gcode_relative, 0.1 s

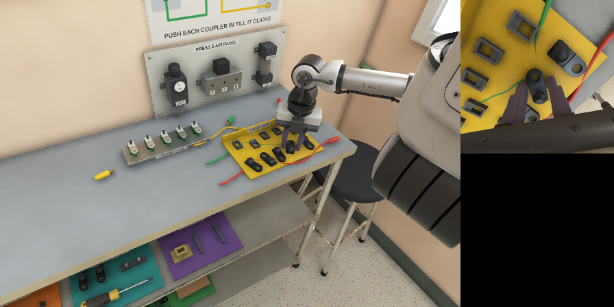R 651 -110 18, 0 0 -100, -51 -86 0, 30. Base. Camera 134 255 561, 68 -24 -69, -30 -95 3

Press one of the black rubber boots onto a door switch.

G91 G1 X0.0 Y0.0 Z0.0 A0.0 B0.0 C0.0 S0.0
